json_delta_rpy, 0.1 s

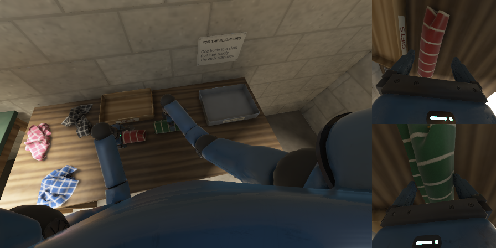R 565 -10 45, 2 0 -100, -100 1 -2, 93. L 477 267 125, 31 0 -95, -95 0 -31, 93. Base. Camera 94 -12 865, 47 -9 -88, -19 -98 0

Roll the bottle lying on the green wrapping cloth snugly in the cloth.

{"right": {"position": {"x": 3.8, "y": -0.3, "z": 3.9}, "rotation": {"roll": 0.0, "pitch": -1.6, "yaw": 0.0}}}
